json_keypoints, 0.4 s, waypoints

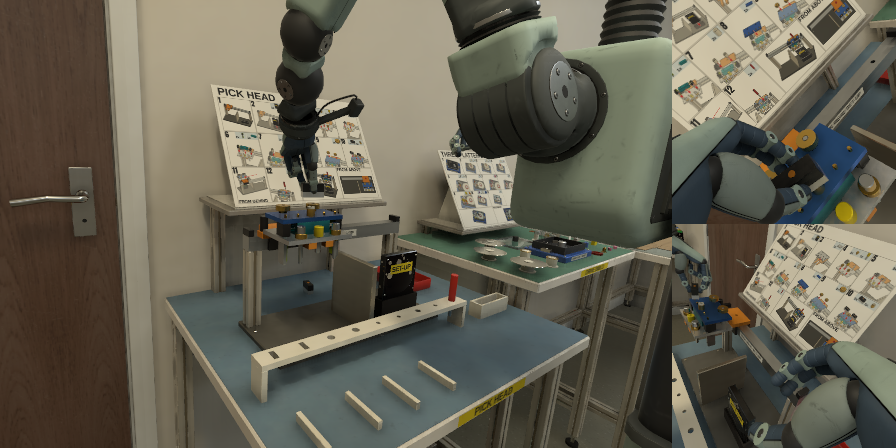R 378 -147 398, -29 49 -82, 87 50 -1, 35, tips 12 15 104, 20 63 105, 5 64 105, -9 34 55. L 423 253 320, -6 -25 -97, -97 22 1, 11, tips 13 -28 104, 20 -51 105, 6 -52 104, -8 -36 47. Base. Camera -170 629 401, 79 -58 -21, -58 -81 5
{"right": {"points": [413.3, -206.6, 495.8, 354.0, -161.1, 398.0, 402.0, -133.3, 397.5], "thumb": [12.4, 15.5, 104.2], "index": [19.6, 63.1, 105.2], "middle": [5.4, 63.9, 104.9], "ring": [-8.6, 34.1, 55.1]}, "left": {"points": [430.8, 283.0, 435.5, 408.2, 256.4, 319.7, 438.5, 249.5, 319.5], "thumb": [13.0, -27.5, 103.9], "index": [20.5, -50.7, 105.0], "middle": [5.9, -51.9, 104.2], "ring": [-8.5, -35.8, 47.0]}, "base": [0.0, 0.0, 0.000]}

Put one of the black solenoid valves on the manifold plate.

{"right": {"points": [413.8, -207.1, 495.9, 354.5, -161.5, 398.0, 402.6, -133.7, 397.6], "thumb": [12.5, 15.4, 104.2], "index": [19.6, 63.2, 105.1], "middle": [5.4, 64.3, 104.9], "ring": [-8.6, 34.2, 54.4]}, "left": {"points": [432.8, 321.0, 411.9, 421.9, 290.9, 295.8, 441.9, 290.8, 295.7], "thumb": [14.8, -42.6, 98.9], "index": [18.9, -42.3, 102.1], "middle": [5.2, -45.5, 101.6], "ring": [-8.4, -35.4, 47.7]}, "base": [0.0, 0.1, 0.000]}
